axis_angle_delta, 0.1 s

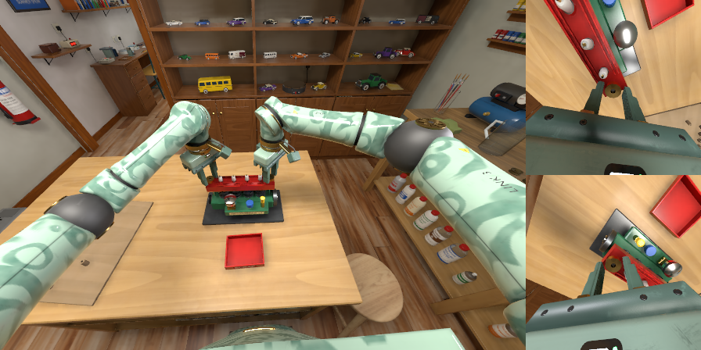R 530 -56 172, -1 0 -100, -76 65 1, 34. L 534 143 171, 0 0 -100, -77 64 0, 34. Base. Camera 129 -5 591, 69 -5 -72, -7 -100 0

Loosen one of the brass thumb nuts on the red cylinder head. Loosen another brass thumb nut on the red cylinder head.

right position: -0.1 0.0 -0.1; rotation: -0.01 0.00 -1.00 5.4; gripper: 0.4
left position: 0.1 0.0 0.0; rotation: -0.01 0.01 -1.00 5.6; gripper: 0.3
base: 0.0 0.0 0.0
